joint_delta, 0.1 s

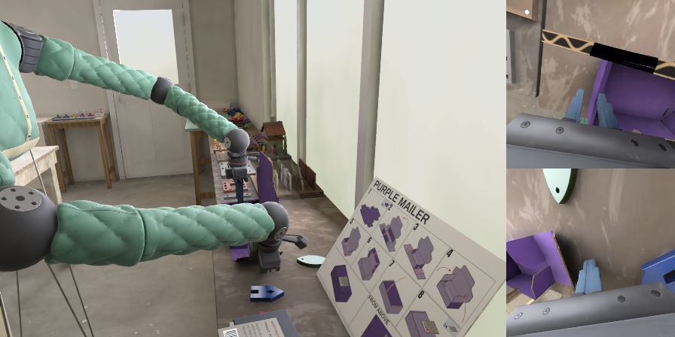R joints 54 35 -77 77 90 -62 22, 820 -137 15, -8 46 -88, 14 -87 -47, 0. L joints 65 45 -90 95 70 -73 62, 761 239 77, 0 -1 -100, 16 -99 1, 26. Torso joints 867. Base. Camera 779 -999 560, 3 96 -29, 100 -4 -4

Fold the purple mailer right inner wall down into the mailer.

R500500500501499500502500 L496495496493492502502501 T499 B500500500
